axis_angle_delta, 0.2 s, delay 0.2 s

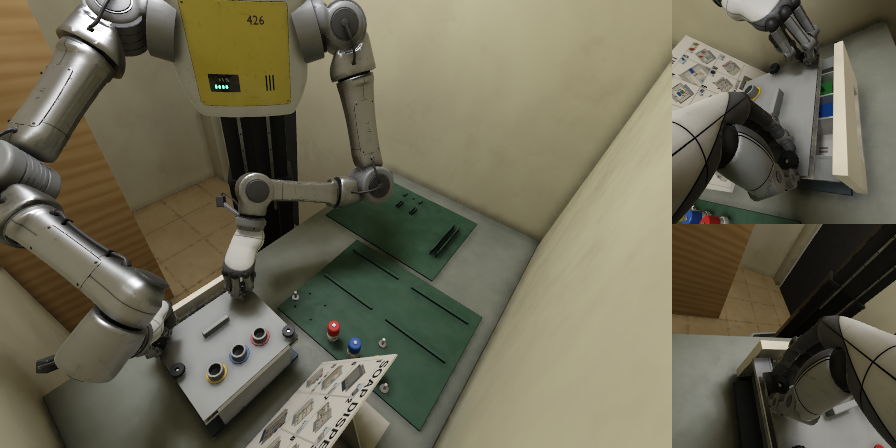R 568 -208 133, 0 -1 -100, -100 3 0, 19, tips 16 34 134, 26 70 135, 7 69 135, -11 43 69. L 445 -47 131, 0 2 -100, -93 36 1, 18, tips 16 -34 134, 26 -69 135, 7 -68 135, -11 -44 69. Base. Camera 923 49 752, -72 18 -67, 19 98 6

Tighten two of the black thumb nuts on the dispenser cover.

right position: 0.0 -0.1 0.0; rotation: 0.01 -0.01 -1.00 48.3; gripper: 0.3; thumb: 0.1 1.6 -0.5; index: -0.1 -0.8 -0.2; middle: 0.0 -0.9 -0.3; ring: 0.0 0.0 -0.4
left position: 0.2 0.1 0.1; rotation: -0.01 0.01 -1.00 47.9; gripper: 0.2; thumb: 0.1 -1.7 -0.5; index: -0.1 0.8 -0.3; middle: -0.1 0.9 -0.4; ring: 0.0 -0.1 -0.5
base: 0.0 0.0 0.0
